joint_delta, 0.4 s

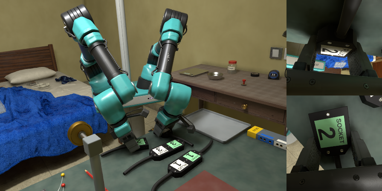R joints -5 51 91 4 35 -83, 678 -148 825, 5 39 -92, 100 -10 1, 54. L joints -19 62 78 1 65 -132, 625 -3 826, -42 -20 -89, 43 -90 0, 55. Camera 1414 -294 1283, -91 25 -34, 29 96 -7

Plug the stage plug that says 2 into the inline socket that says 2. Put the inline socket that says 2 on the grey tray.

R468449507489532569490 L495453484505559513490
